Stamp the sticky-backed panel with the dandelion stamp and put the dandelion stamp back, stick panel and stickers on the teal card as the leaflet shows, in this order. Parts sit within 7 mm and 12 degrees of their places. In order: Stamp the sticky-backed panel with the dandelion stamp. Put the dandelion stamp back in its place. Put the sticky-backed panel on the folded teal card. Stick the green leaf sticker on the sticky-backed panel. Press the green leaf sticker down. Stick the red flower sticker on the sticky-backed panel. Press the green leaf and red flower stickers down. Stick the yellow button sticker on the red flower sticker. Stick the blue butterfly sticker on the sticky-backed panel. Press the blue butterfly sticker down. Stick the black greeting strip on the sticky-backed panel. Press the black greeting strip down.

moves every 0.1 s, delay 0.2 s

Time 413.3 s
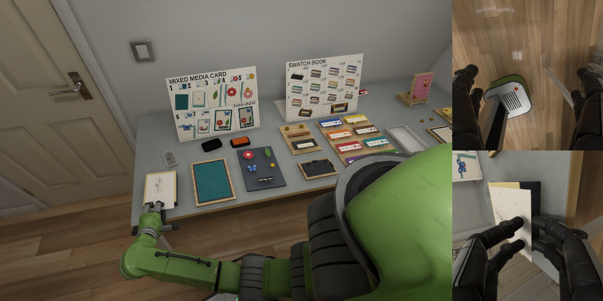C551 R437685328488555583508583445006t518489646i518511647m482512646r482489647e520643265 L348650246493600506492494599126t518574647i518426647m482426647r482574647e423612225 E473551

R501500498511500501500t500502500i500495500m500496500r500505500
R501500499507500501500t500499500m500496500r500501500
Ri500499499m500495500
Rt500505498i500494497m500496498r500507497
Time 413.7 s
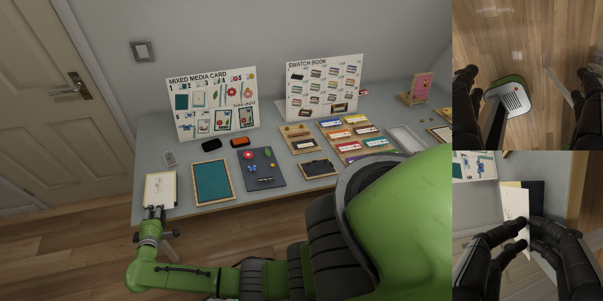C551 R437685328488543590506590458000t518492647i518508648m482508647r482492647e520644264 L348650246493600506492494599126t518574647i518426647m482426647r482574647e423612225 E473551

Rt500509497i500489495m500491496r500512495
Rt500511495i500486493m500488493r500516492
Rt500509496r500515493
R502499499i500486493
R502495500r500513494
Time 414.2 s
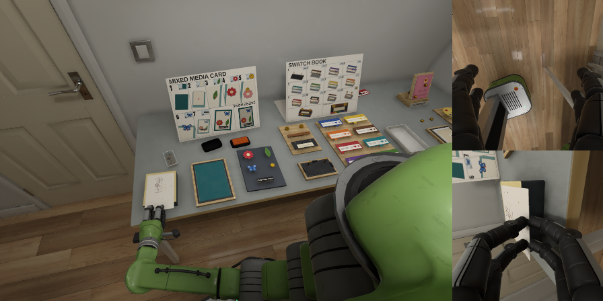C551 R437685328487542590506591458000t518494646i518506646m482507646r482493647e520644264 L348650246493600506492494599126t518574647i518426647m482426647r482574647e423612225 E473551

R502489501
R502479502
R501470503
R500464505
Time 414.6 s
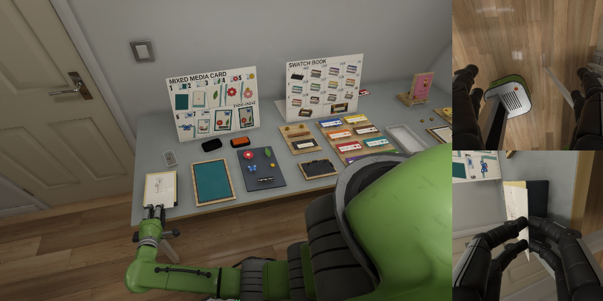C551 R437682328488542590506591458000t518494646i518506646m482506646r482494646e521644264 L348650246493600506492494599126t518574647i518426647m482426647r482574647e424612225 E473551

R503464508
R518472511501499500500
R535480514
R546489516500499500500
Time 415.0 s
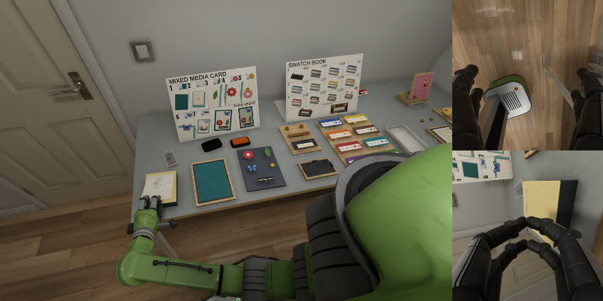C551 R438667331487543589506590458000t518494646i518505646m482506645r482494646e524643264 L348650246493600506492494599126t518574647i518426647m482426647r482574647e423612225 E473551

R550495518500499500500
R550498518501499500500i500488494m500490496r500513494
R550500517501499500500
R550501517501499500500
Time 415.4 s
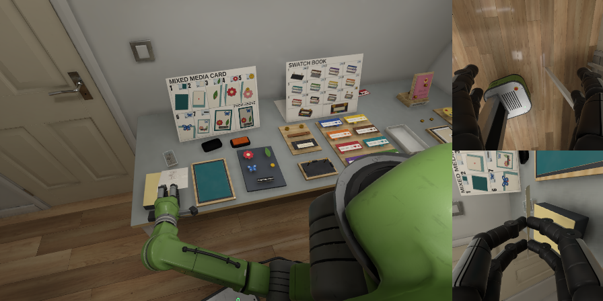C551 R457663338485543589507590457000t518494646i518505646m482505645r482494646e543644261 L348650246493600506492494599126t518574647i518426647m482426647r482574647e423612225 E473551

R549504517501499500500
R547511516501499500500
R541517514501499500500
R525512508
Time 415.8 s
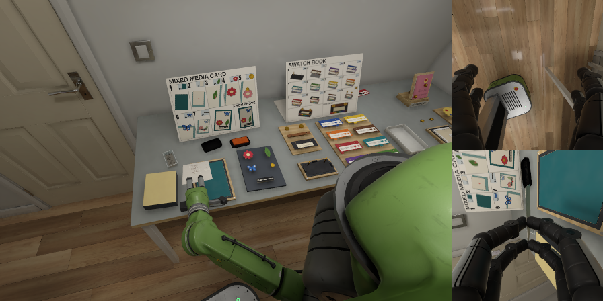C551 R478665346483543589508590458000t518494646i518505646m482506646r482494646e557641250 L348650246493600506492494599126t518574647i518426647m482426647r482574647e423612225 E473551

R509504502
hold
hold
hold
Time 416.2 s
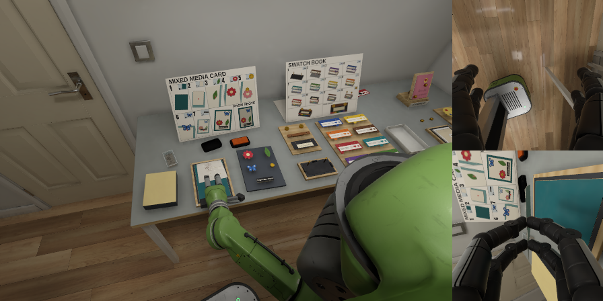C551 R487669349482543589509590458000t518494646i518505646m482506646r482494646e559640246 L348650246493600506492494599126t518574647i518426647m482426647r482574647e423612225 E473551

hold
R501510500
R501521500
R501522497496500499500
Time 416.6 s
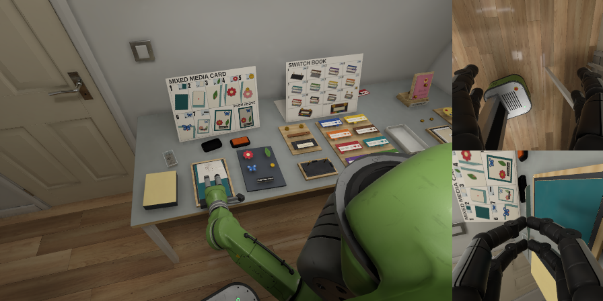C551 R487671349482542589509591458000t518494646i518505646m482506646r482494646e559641246 L348650246493600506492494599126t518574647i518426647m482426647r482574647e423612225 E473551

R502518495491500498500
R502516494489500498500
R502515495490500498500
R502513496491500498500
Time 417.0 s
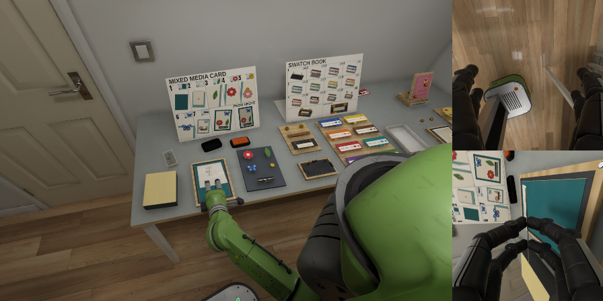C551 R487679348483550585510587451000t518494646i518505646m482506646r482494646e558641246 L348650246493600506492494599126t518574647i518426647m482426647r482574647e423612225 E473551

R502512497491500499500
R501507498t500509496m500490496
R500502500498500500500
hold
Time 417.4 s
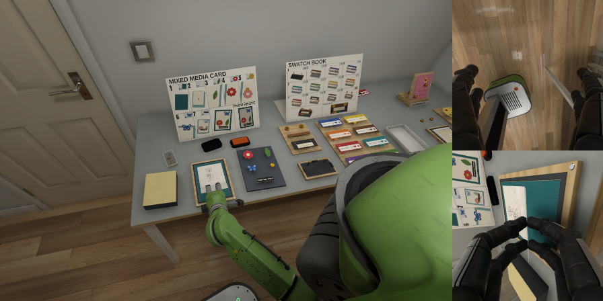C551 R488685346484561578512579440000t518494646i518505646m482506646r482494646e556641247 L348650246493600506492494599126t518574647i518426647m482426647r482574647e423612225 E473551

R501499499
Rt500507497i500491496m500492497r500510496
R501499501497500499500t500502499i500497499m500497499r500503499
R501499502494500498500t500499500i500501500m500501500r500499500
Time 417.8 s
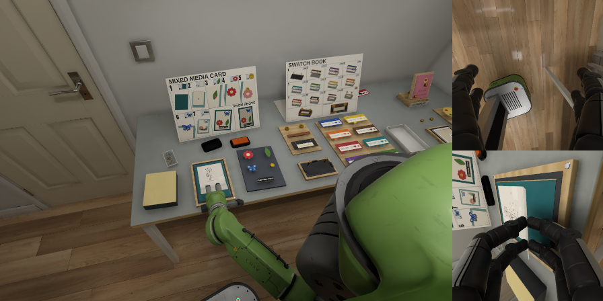C551 R488685346484562577512579440000t518494646i518505646m482506646r482494646e556641247 L348650246493600506492494599126t518574647i518426647m482426647r482574647e423612225 E473551

R501499502493500498500t500499500i500501500m500501500r500499500
R500499503492500499500t500498500i500502500m500502500r500498500
R500500504490500498500t500497500i500502500m500502500r500498500
R500500504489500497500t500494500i500507500m500506500r500493500
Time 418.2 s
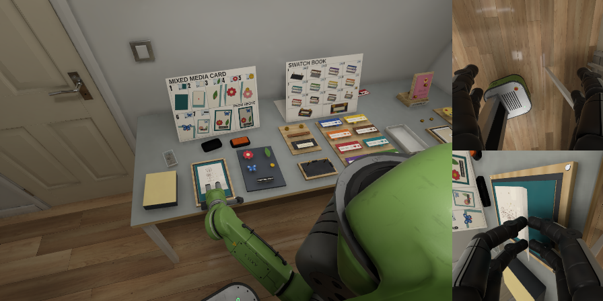C551 R488685347486568572514573433000t518492646i518507646m482508646r482493647e552641249 L348650246493600506492494599126t518574647i518426647m482426647r482574647e423612225 E473551

R500501504488500497500t500489500i500515501m500511500r500488500
R499501505486500498500t500485500i500522500m500516500r500484500
R499501506485500497500t500482500i500527499m500518500r500482500
R500500506485500497500t500484500i500528498m500520500r500483500
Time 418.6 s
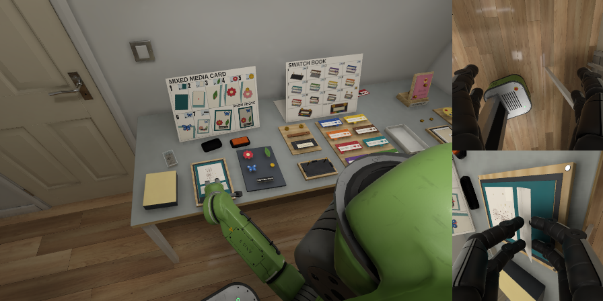C551 R487686348489582557516558420021t518481646i518519646m482518647r482482647e545641255 L348650246493600506492494599126t518574647i518426647m482426647r482574647e423612225 E473551

R500500504485500497500i500524498m500517499
R500501503485500497500i500519499m500514499
R501502503485500497500t500498500m500511499
R501503504485501497500i500509501m500508500
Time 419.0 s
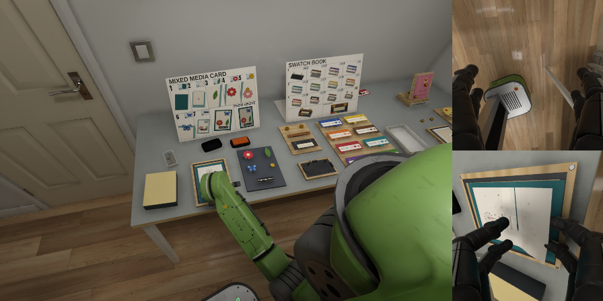C551 R487686350492591540519541411057t518466646i518540644m482535646r482467647e536640265 L348650246493600506492494599126t518574647i518426647m482426647r482574647e423612225 E473551

R500503505485501496500i500504502m500504500
R500503504486500497500i500500503m500501501
R500503504487500498500i500496502m500499501
R500503504488500497500i500493502m500496501
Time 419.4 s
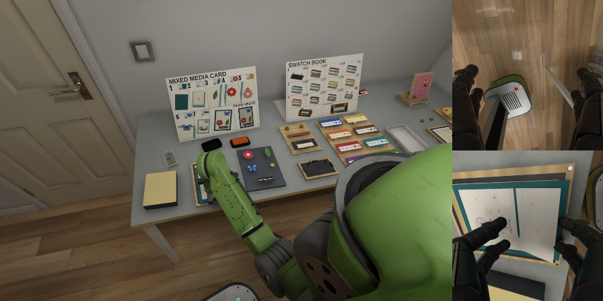C551 R487687351497598518519518404067t518465646i518548645m482543646r482466647e529637277 L348650246493600506492494599126t518574647i518426647m482426647r482574647e423612225 E473551

R500502504489500497500i500492501m500495501
R501502504491500498500i500492501m500494501
R501502502i500493500m500495500
R501503500499500500500m500495500
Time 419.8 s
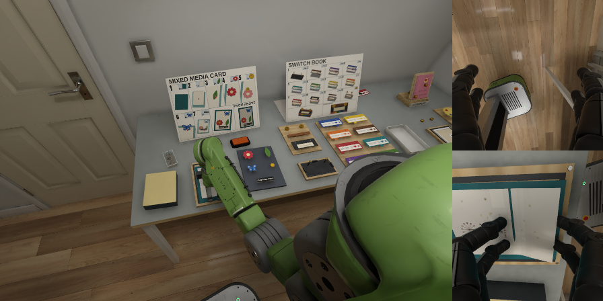C551 R487689352501600500520500402060t518465646i518541647m482540647r482466647e524633286 L348650246493600506492494599126t518574647i518426647m482426647r482574647e423612225 E473551

Ri500495499m500494500
R501503499i500495499m500494500
Rt500503500m500495499r500504500
Rt500500501i500498500m500498499r500500501
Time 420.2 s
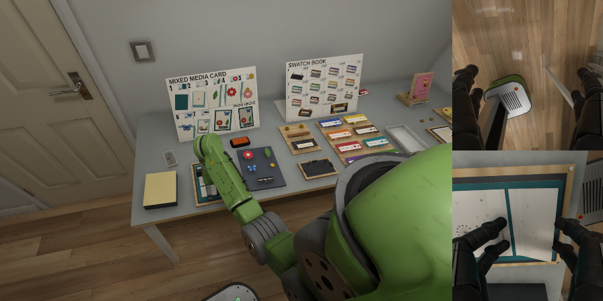C551 R486689353501600498520498402056t518465646i518537647m482536647r482465646e524633288 L348650246493600506492494599126t518574647i518426647m482426647r482574647e423612225 E473551

R501503499t500499500i500498500
R502503496
R502503493m500498500
R503503490
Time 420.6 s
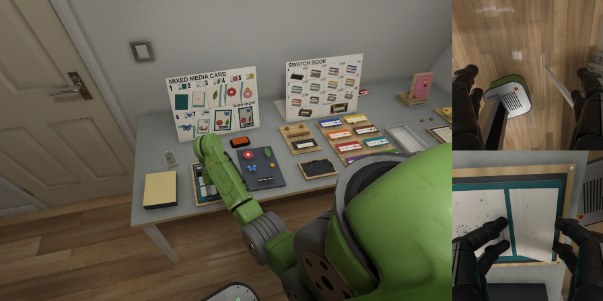C551 R486689353500600498520498402054t518465647i518536646m482536646r482465646e524633287 L348650246493600506492494599126t518574647i518426647m482426647r482574647e423612225 E473551

R504503488
R503503491r500502500
R502503495t500501500m500501501r500503500
Ri500501500
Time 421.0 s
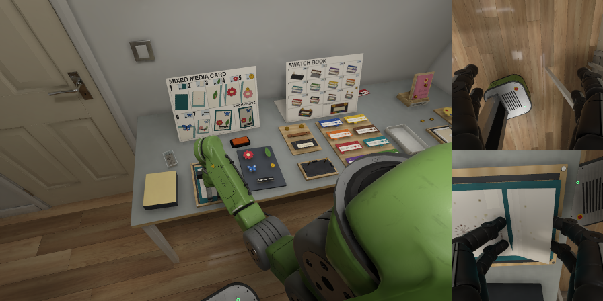C551 R487689349500600499520499402054t518464647i518535646m482533646r482463647e526634284 L348650246493600506492494599126t518574647i518426647m482426647r482574647e423612225 E473551

Rm500501501r500504500
Rt500497500i500503500m500504500r500501500
Rt500491500i500509500m500511499r500494500
R501503498t500486500i500514500m500519499r500486500
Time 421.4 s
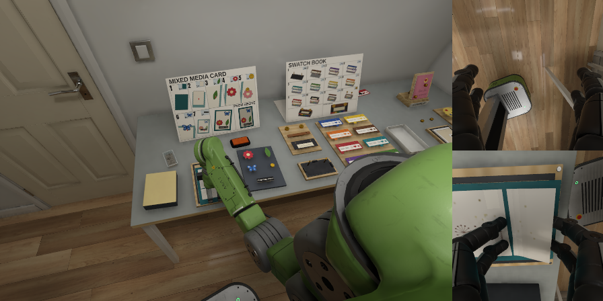C551 R487689349500600498520498402054t518465647i518535646m482535647r482463646e526634284 L348650246493600506492494599126t518574647i518426647m482426647r482574647e423612225 E473551

Rt500487500i500513500m500523498r500481500
Rt500491500i500509500m500521499r500479501
Rm500504500r500482500
Rt500499500m500496501r500487500
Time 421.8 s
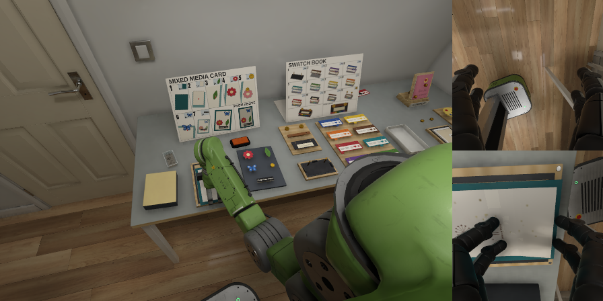C551 R487689349500600498520498402081t518451647i518548647m482553646r482454646e526634284 L348650246493600506492494599126t518574647i518426647m482426647r482574647e423612225 E473551

hold
Rr500496500
Rm500498500r500499500
R501502500t500501500i500499500r500499500
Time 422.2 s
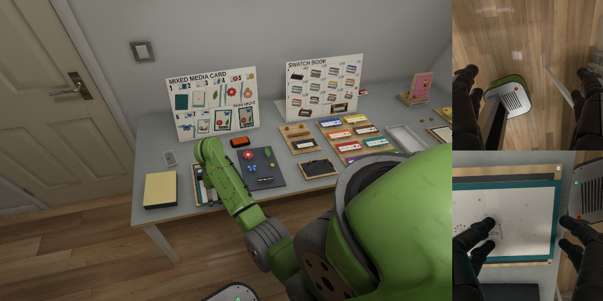C551 R487689349500600498520498402085t518449647i518551647m482552647r482442646e526634284 L348650246493600506492494599126t518574647i518426647m482426647r482574647e423612225 E473551

Rt500505500i500493500m500494500r500508501
R501502500t500509500i500487500m500488500r500515502
R501502500t500510500i500485500m500486500r500517502
Rt500501500i500499500m500498500r500508501
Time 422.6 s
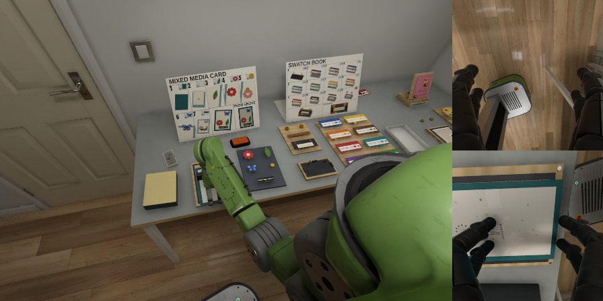C551 R487689349501600499520498402076t518453647i518545647m482547647r482443646e525634284 L348650246493600506492494599126t518574647i518426647m482426647r482574647e423612225 E473551

R502503498t500492500i500511500m500509500r500503500
Ri500513500
R502503499
Rr500503500
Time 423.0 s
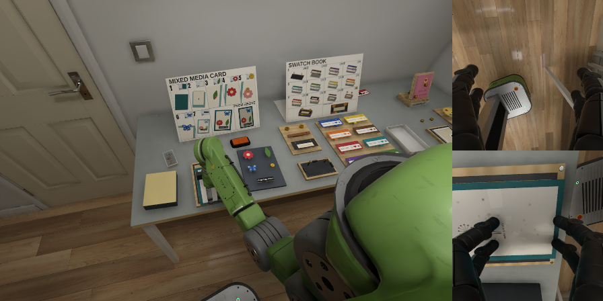C551 R487689350500600499520499402081t518451647i518548647m482548647r482448647e526634284 L348650246493600506492494599126t518574647i518426647m482426647r482574647e423612225 E473551

hold
hold
R502500498501500500500
R503498496504499501500
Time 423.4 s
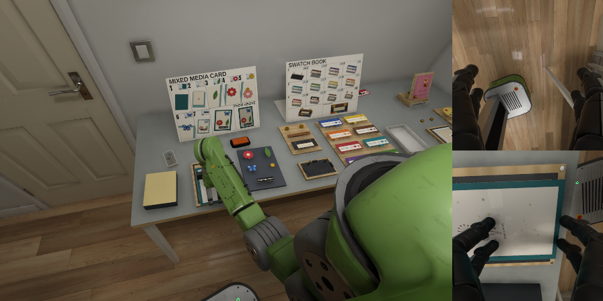C551 R487689350500600499520499402085t518449647i518551647m482551647r482449646e525634284 L348650246493600506492494599126t518574647i518426647m482426647r482574647e423612225 E473551

R502498495506499501500
R502499496506500501500r500500501
R501499499504500501500r500499500
R500499503503500501500
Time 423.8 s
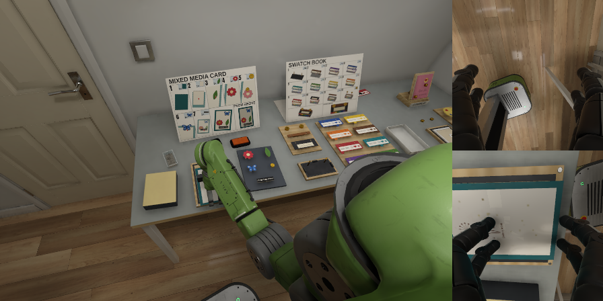C551 R488689348499600506521506402086t518449647i518551647m482551647r482450647e528636279 L348650246493600506492494599126t518574647i518426647m482426647r482574647e423612225 E473551

R499500506
R499500506
R500499506
R500500506
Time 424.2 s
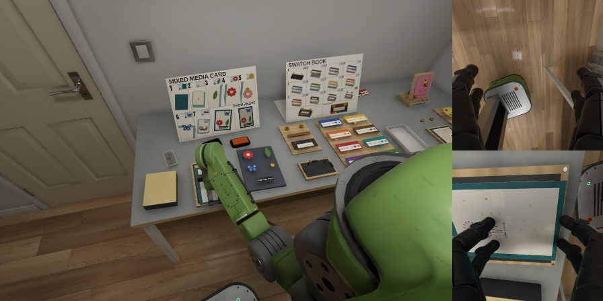C551 R487689351498600508521508403086t518449647i518551647m482551647r482449647e528636280 L348650246493600506492494599126t518574647i518426647m482426647r482574647e423612225 E473551

R500500507
R500499507i500496500m500496500
R500499506i500493500m500493500
Ri500491501m500491501
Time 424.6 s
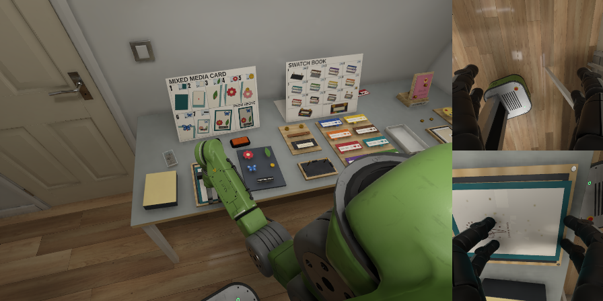C551 R487689353498600507521508402092t518449647i518557646m482557646r482449647e526635283 L348650246493600506492494599126t518574647i518426647m482426647r482574647e423612225 E473551

Ri500489501m500489501
Ri500487501m500487501
R501498502t500494500i500491502m500491502r500494500
R502499499t500489500i500497502m500497502r500489500
R502499496t500484500i500505503m500505503r500484500
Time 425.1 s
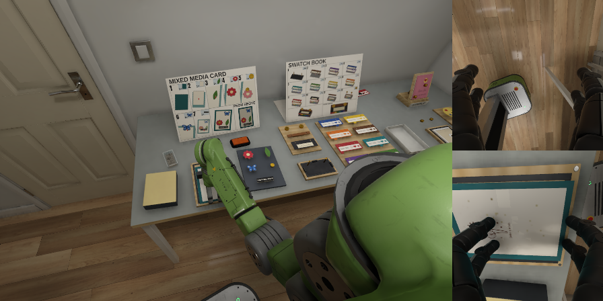C551 R486689353498600507521507402094t518448647i518558646m482558646r482448647e526635283 L348650247493600506492494599126t518574647i518426647m482426647r482574647e423612225 E473551

R502500495500500500500i500508502m500508502
R502500495499500500500t500493500i500510501m500509501
R502499498499500500500t500497500i500507499m500506499r500497500
R501499500499500500500t500499500i500503499
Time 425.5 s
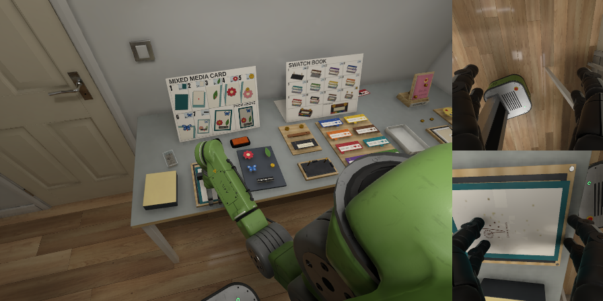C551 R487689351499600507521507402116t518432647i518565648m482565648r482433647e527636281 L348650246493600505492494599126t518574647i518426647m482426647r482574647e423612224 E473551

R500500501499500499500i500501498m500502498
R500500502499500499500t500501500
R500500503499500500500
R501500503
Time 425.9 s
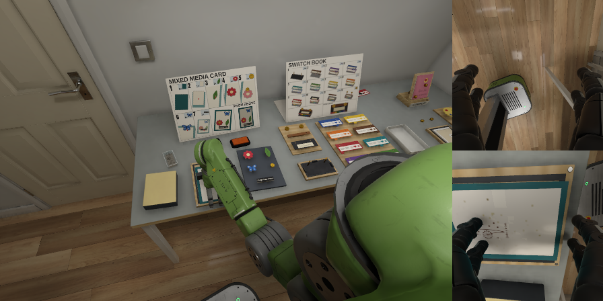C551 R487689352500600506521506402120t518431647i518567647m482568647r482432647e526635282 L348650246493600506492494599126t518574647i518426647m482426647r482574647e423612225 E473551

R501499503499500500500
R500499504
R499500504
R500500505
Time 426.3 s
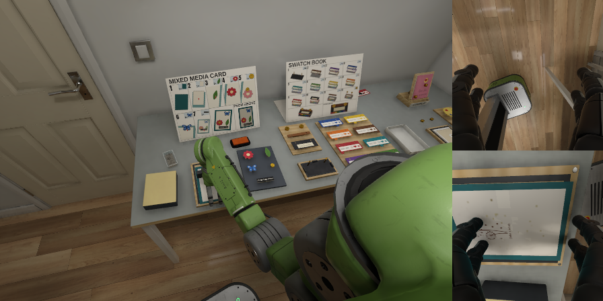C551 R487689353500600504521504402120t518432647i518568646m482568646r482432647e525634284 L348650246493600506492494599126t518574647i518426647m482426647r482574647e423612225 E473551

R500499505
R500500505
R499500505
R499499505
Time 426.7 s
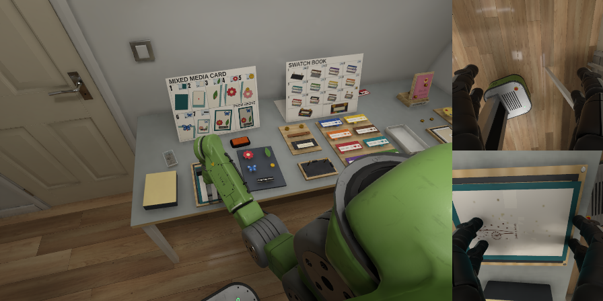C551 R486689356500600504521504402120t518432647i518568646m482568646r482432647e524634286 L348650246493600506492494599126t518574647i518426647m482426647r482574647e423612225 E473551

R500499504
R501500503
R501500502
hold
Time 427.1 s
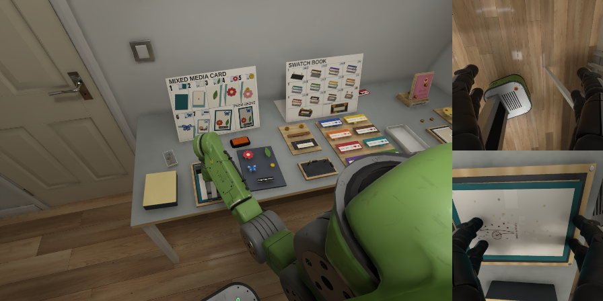C551 R486689358500600504521504402120t518432647i518568646m482568646r482432647e524633288 L348650246493600506492494599126t518574647i518426647m482426647r482574647e423612224 E473551

hold
hold
R501498500498500500500
R501497500496500499500
R501498500495500499500
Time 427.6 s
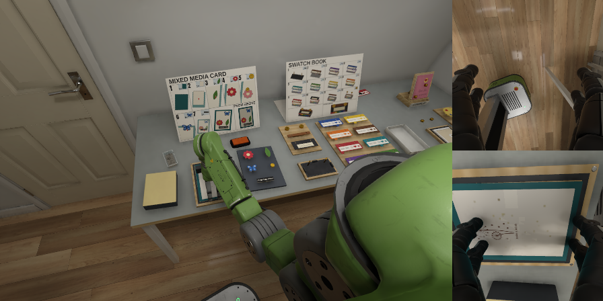C551 R486689358500600504521504402120t518432647i518568646m482568646r482432647e523633289 L348650246493600506492494599126t518574647i518426647m482426647r482574647e423612225 E473551

R500500500495500499500
R501501500496500499500
R501501500498500500500
R501501499
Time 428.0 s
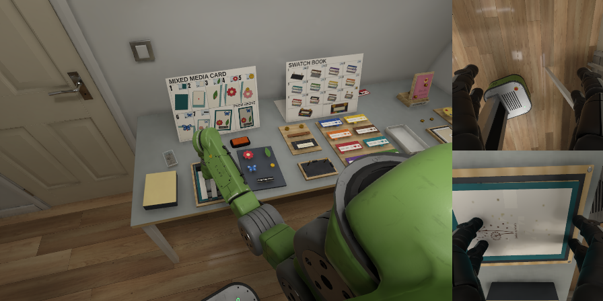C551 R485689358501600496521496402120t518432647i518568646m482568646r482432647e522631293 L348650246493600506492494599126t518574647i518426647m482426647r482574647e423612224 E473551

R501500499
R501495499501500500500
R501487498503500501500r500501500
R502474494508500502500
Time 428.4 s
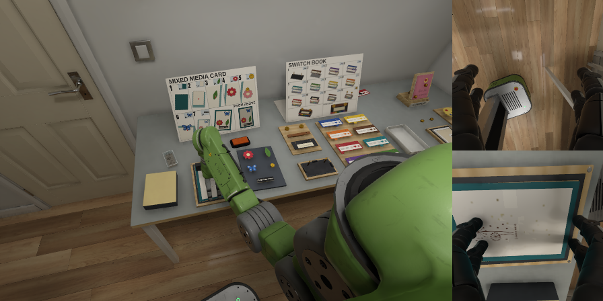C551 R486689358501600496521496402120t518432647i518568646m482568646r482431647e522631293 L348650246493600506492494599126t518574647i518426647m482426647r482574647e423612225 E473551

R503466491511500502500
R503476492508500501500
hold
hold
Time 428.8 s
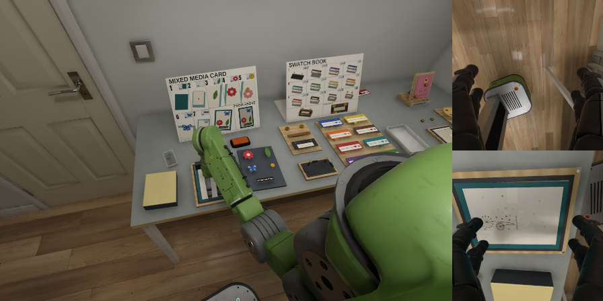C551 R486678356499600508521508402120t518432647i518568646m482568646r482433647e525632285 L348650246493600505492494599126t518574647i518426647m482426647r482574647e423612224 E473551

hold
hold
hold
Rr500499500
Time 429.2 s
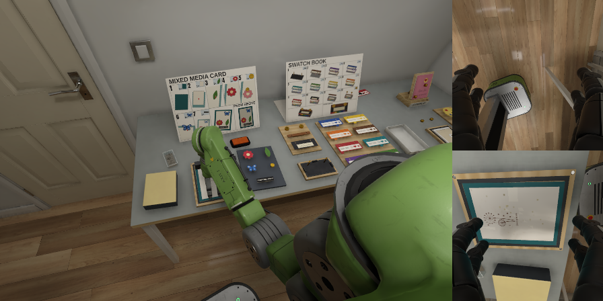C551 R486677356499600509521509403120t518432647i518568646m482568646r482433647e525631285 L348650246493600505492494599126t518574647i518426647m482426647r482574647e423612224 E473551

Rt500498500i500502500m500501500r500498500
Rt500496500i500504500m500504500r500496500
Rt500495500i500505500m500505500r500495500
Rt500496500i500504500r500496500
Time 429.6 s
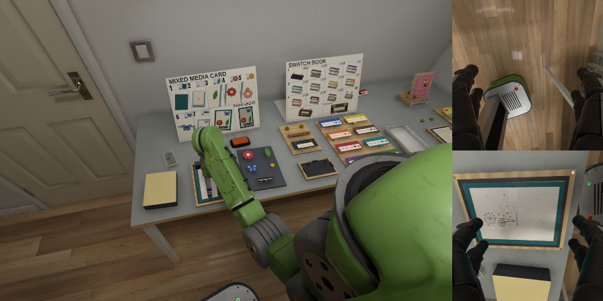C551 R486677356499600509521509403124t518430647i518570646m482570646r482430647e525631285 L348650246493600506492494599126t518574647i518426647m482426647r482574647e423612225 E473551

hold
hold
hold
hold
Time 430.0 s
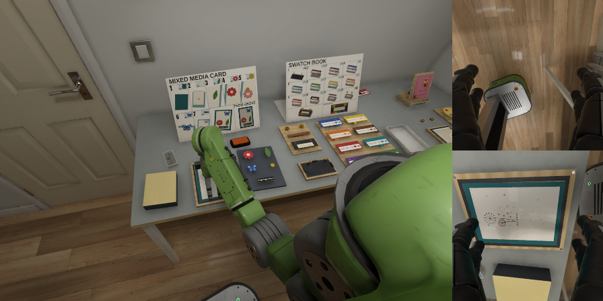C551 R486677356499600509521509403126t518426647i518574646m482574646r482426647e525631285 L348650246493600506492494599126t518574647i518426647m482426647r482574647e423612225 E473551

R518501514501488500500t500506500i500493500m500493500r500506500
R536502528503476498500t500512500i500487500m500488500r500511500
R543502533504471498500t500512500i500487500m500488500r500512500
R544502532504471497500t500509500i500488500m500488500r500511500
R543502532504472496500t500506500i500488500m500488500r500511500
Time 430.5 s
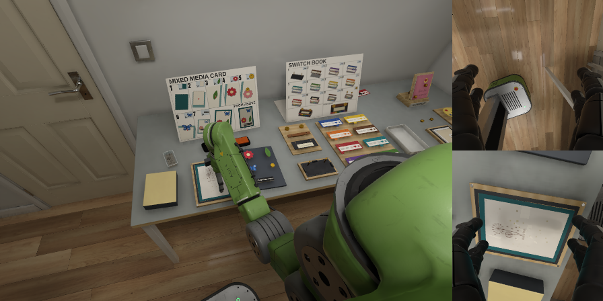C551 R498678366498599511548511413110t518437647i518563646m482563647r482436647e528631288 L348650246493600506492494599126t518574647i518426647m482426647r482574647e423612225 E473551

R542502532504472496500t500505500i500487500m500488500r500511500
R543502532504472496500t500505500i500488500m500488500r500511500
R543501532505472496500t500507499i500488494m500488495r500511498
R543501532505472495500t500508500i500487490m500488491r500511494
